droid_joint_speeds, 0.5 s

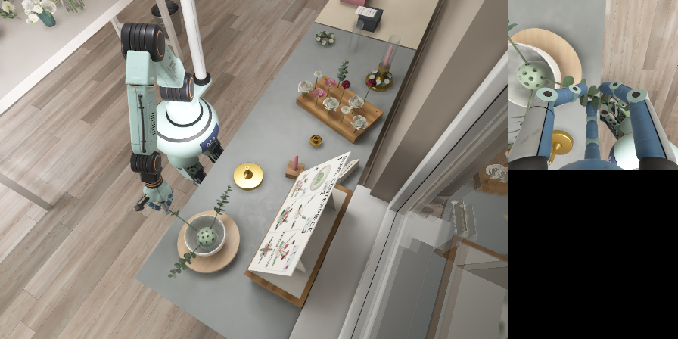R joints 64 17 120 4 29 140, 182 -421 185, 4 -20 -98, -88 45 -13, 25, tips 0 -18 145, 17 10 146, -21 9 146. Torso joints 303. Base. Camera 760 -616 1236, -30 40 -87, 87 49 -7

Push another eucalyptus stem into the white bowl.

[-0.06, 0.06, -0.03, -0.03, -0.04, 0.09, 0.93, 0.000, 0.000, 0.000, 0.000, 0.000, 0.000, 0.000, 0.000, 0.000, 0.000, 0.000, 0.000, 0.000]
